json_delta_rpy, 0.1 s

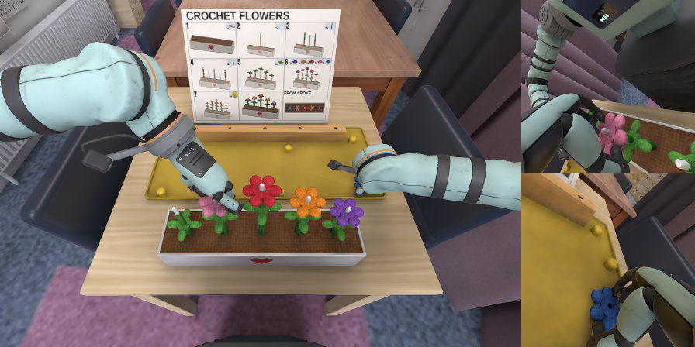R 540 -266 733, 0 0 -100, 75 -66 0, 29, tips 13 11 91, 13 69 91, 5 36 62. L 388 69 917, 6 -4 -100, 52 85 0, 24, tips 13 -14 90, 13 -65 91, 5 -37 56. Base. Head 0 40. Camera 205 0 1252, 58 0 -81, 0 -100 0

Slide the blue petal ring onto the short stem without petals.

{"right": {"grip": 0.26, "thumb": {"thumb_x": 0.5, "thumb_y": 5.4, "thumb_z": 0.0}, "index": {"index_x": 0.5, "index_y": -5.5, "index_z": 0.5}}, "left": {"position": {"x": -0.1, "y": 0.4, "z": 0.3}, "grip": 0.28, "thumb": {"thumb_x": 0.9, "thumb_y": 1.0, "thumb_z": 0.0}}}
